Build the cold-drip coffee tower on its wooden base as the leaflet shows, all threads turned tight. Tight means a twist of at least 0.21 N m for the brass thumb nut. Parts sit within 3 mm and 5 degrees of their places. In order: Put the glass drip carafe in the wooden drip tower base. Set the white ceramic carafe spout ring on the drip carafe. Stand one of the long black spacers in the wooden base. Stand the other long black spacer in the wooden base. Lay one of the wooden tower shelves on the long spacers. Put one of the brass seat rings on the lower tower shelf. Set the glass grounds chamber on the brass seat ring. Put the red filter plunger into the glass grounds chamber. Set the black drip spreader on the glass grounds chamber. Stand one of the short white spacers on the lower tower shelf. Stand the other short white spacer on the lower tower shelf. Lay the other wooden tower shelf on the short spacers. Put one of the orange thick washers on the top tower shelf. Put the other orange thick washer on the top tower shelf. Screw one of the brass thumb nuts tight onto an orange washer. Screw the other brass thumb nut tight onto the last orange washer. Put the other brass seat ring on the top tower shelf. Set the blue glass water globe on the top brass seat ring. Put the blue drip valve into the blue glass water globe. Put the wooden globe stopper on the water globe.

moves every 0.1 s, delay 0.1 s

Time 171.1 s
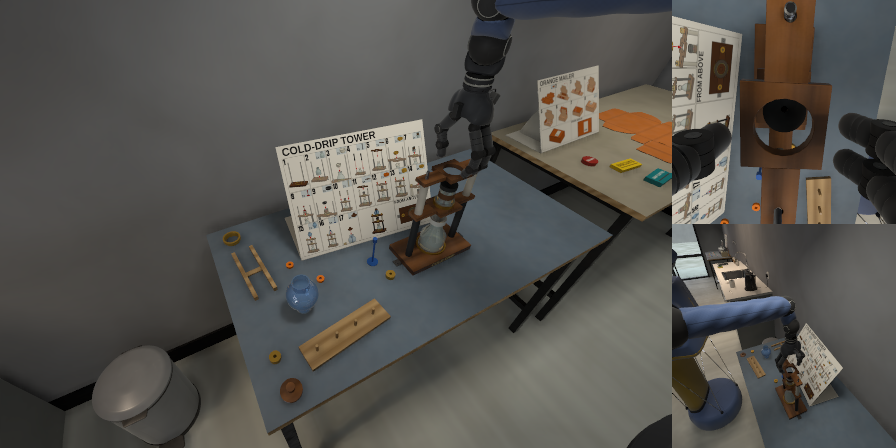C543 R580605421501600500547500412080t500448676i515551678m485551678e645499336 E490543

hold
hold
hold
Rt500498501i500502500m500502500
Rt500488503i500511502m500512502
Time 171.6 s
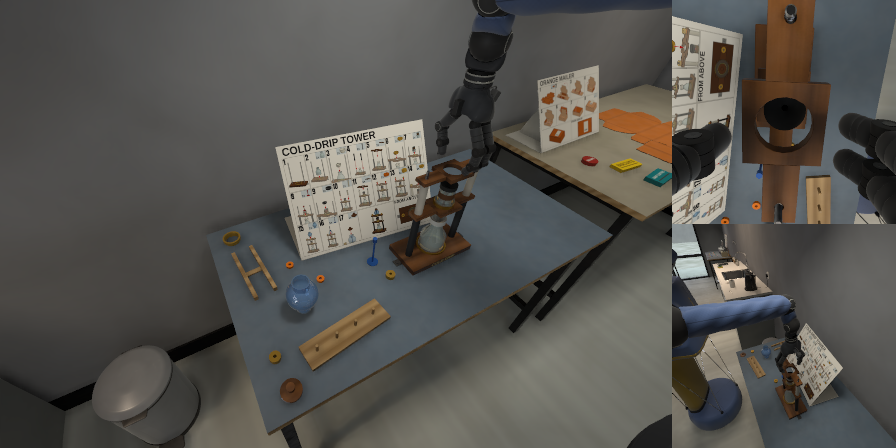C543 R580605421501600500547499412080t500448676i515551678m485551678e644498336 E490543

Rt500478504i500520503m500520503
Rt500468500i500532500m500532500
Rt500474498i500530498m500529498
Rt500485498i500520497
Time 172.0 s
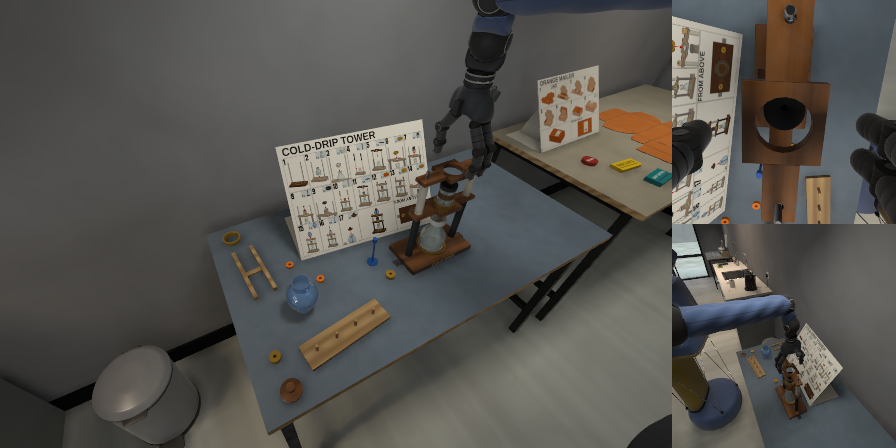C543 R580605421501600500547499412133t500421680i515577681m485577681e644498336 E490543

Rt500491498
Rt500494498
Rt500497499
R498493498t500508500i500492500m500492500
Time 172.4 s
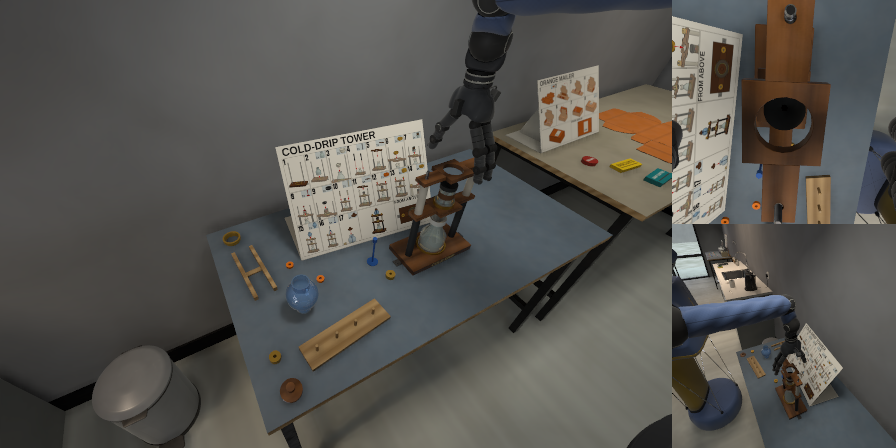C543 R580605421501600500547499412152t500408677i515590678m485590678e644498336 E490543

R496484498500499500500t500512500i500488500m500488500
R491479496500498500500t500511500m500489500
R484480493500497500500t500509499i500490499m500490499
R473487490500496500500t500507499i500490499m500489499e488491505
